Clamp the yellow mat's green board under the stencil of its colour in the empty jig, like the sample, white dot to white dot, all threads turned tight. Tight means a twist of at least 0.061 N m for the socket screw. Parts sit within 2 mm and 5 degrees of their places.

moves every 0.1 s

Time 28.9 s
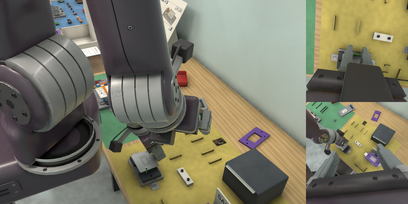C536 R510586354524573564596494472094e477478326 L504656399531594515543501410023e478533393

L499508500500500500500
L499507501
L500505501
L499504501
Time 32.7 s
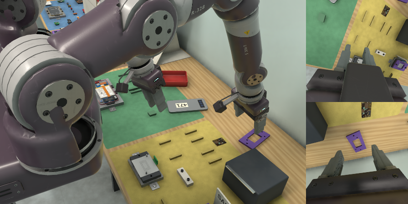C536 R571644417524594525447491584070e526529378 L504633425531595503562482423033e456515421

R515537515493485493500
R511535510495490495500
R505526505498495497500
R501514501499498498500
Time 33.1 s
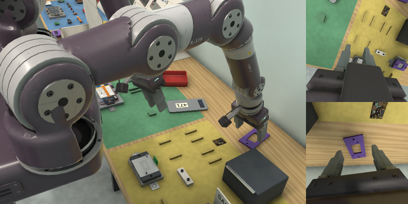C536 R576657421526594522436500577070e527547382 L504633425531595503562482423033e456515421

hold
hold
hold
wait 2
L499499499
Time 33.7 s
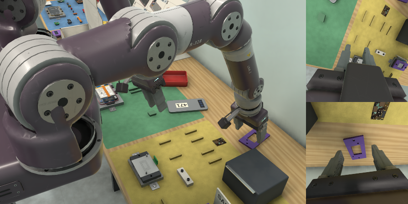C536 R576658420526594522436500577070e527548382 L504633425531595503562482423033e456515421

R499498499
hold
hold
hold
R499504497500499500500
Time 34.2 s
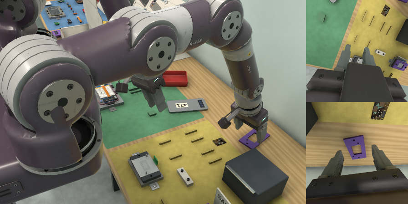C536 R576658420526594522436500577070e527548382 L504633425531595503562482423033e456515421

R499509495
R500513497501499500500
R502515500
R502513501 L499499499
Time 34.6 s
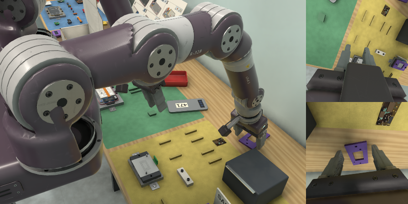C536 R576664419525594523435499576070e528553381 L504633425531595503562482423033e456515421

R501508501
R500505501
R500502501
R500501500
